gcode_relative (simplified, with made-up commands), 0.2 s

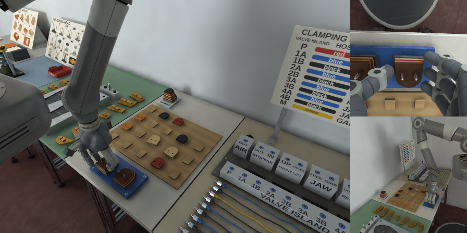R 309 6 860, 6 2 -100, 20 98 3, 52, tips 0 -38 175, 30 35 178, 0 37 178, -30 35 178. Base. Camera -42 -445 1451, 72 35 -60, 44 -90 1

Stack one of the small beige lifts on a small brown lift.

G91 G1 X0.1 Y0.0 Z1.9
